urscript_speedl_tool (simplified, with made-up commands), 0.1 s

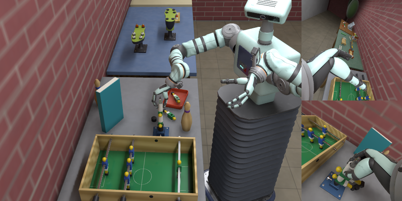R 17 984 1253, -1 95 -30, -100 1 8, 19, tips 13 23 105, 20 54 106, 6 55 106. L 241 651 894, -96 27 2, -6 -29 96, 81, tips 13 10 103, 18 -89 104, 3 -89 105. Base. Camera 1185, -2 60 80, 100 3 0

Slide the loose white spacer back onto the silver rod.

right: speedl(in_tool([0.000, 0.000, 0.000, 0.00, 0.00, 0.00]), a=5)
right: rq_move(186)
right: set_thumb([-0.001, -0.016, 0.001])
right: set_index([0.002, 0.010, 0.002])
right: set_middle([0.000, 0.013, 0.001])
left: speedl(in_tool([0.000, 0.000, 0.000, 0.00, 0.00, 0.00]), a=5)
left: rq_move(0)
left: set_thumb([0.000, 0.000, 0.000])
left: set_index([0.000, 0.000, 0.000])
left: set_middle([0.000, 0.000, 0.000])
set_base([0.000, 0.000, 0.00])
